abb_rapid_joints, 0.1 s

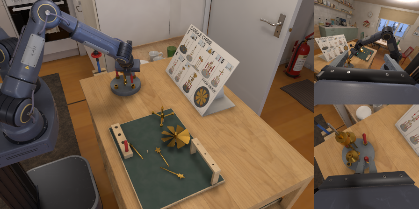R joints -49 62 -56 91 -104 -51 -100, 562 -14 124, 26 49 -83, 89 -46 0, 12. L joints -41 -33 -68 101 37 93 92, 286 294 459, 36 -93 -9, -92 -37 13, 110. Torso joints 576. Base. Camera 260 -1010 827, 30 68 -66, 91 -42 -1
T_ROB_R: MoveAbsJ [-49.4,62.4,-56.0,90.6,-103.5,-51.0,-100.1], vmax, fine, tool0;
T_ROB_R: g_MoveTo 11.7;
T_ROB_L: MoveAbsJ [-41.0,-32.8,-68.0,100.6,37.4,93.0,91.8], vmax, fine, tool0;
T_ROB_L: g_MoveTo 110.0;
Set_torso [576.4];
Set_base [0.0,0.0,0.0];

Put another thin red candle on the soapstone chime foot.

T_ROB_R: MoveAbsJ [-48.5,62.7,-55.3,90.2,-102.9,-51.0,-100.8], vmax, fine, tool0;
T_ROB_R: g_MoveTo 8.9;
T_ROB_L: MoveAbsJ [-41.2,-32.7,-68.0,100.6,37.4,93.1,91.7], vmax, fine, tool0;
Set_base [0.0,0.2,0.0];
